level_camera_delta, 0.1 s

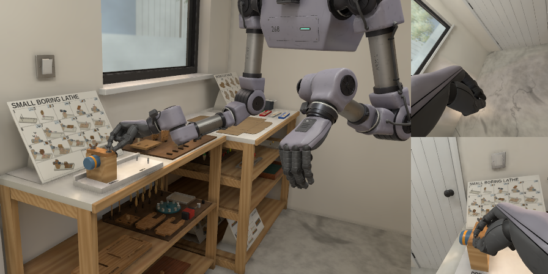R -291 352 1192, -56 69 -46, -78 -24 58, 0, tips 14 37 124, 21 57 125, 5 45 63, -12 43 56, -28 40 52. L 209 280 745, 11 99 -12, 87 -4 50, 0, tips 15 -41 124, 21 -51 125, 5 -50 125, -11 -51 122, -29 -52 109. Base. Camera 493, 1 25 97, 100 -4 0

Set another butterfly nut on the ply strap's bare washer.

R500500500500500500505t500495500i500504500m500499504r500499503l500499502 Lt500497498i500503499m500501500r500500500l500500500 B500500500
